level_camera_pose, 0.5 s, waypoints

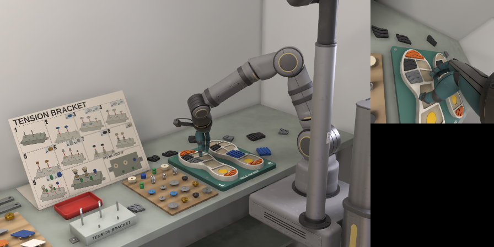R 33 767 1663, -2 100 -10, 25 10 96, 48, tips 13 9 105, 18 70 105, 4 69 105. Base. Camera 844, -1 37 93, 100 4 0
R508692666498600490525510596048t500500500i500500500m500500500 B500500500

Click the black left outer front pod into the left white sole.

R487694698500600499450501587048 B500499500
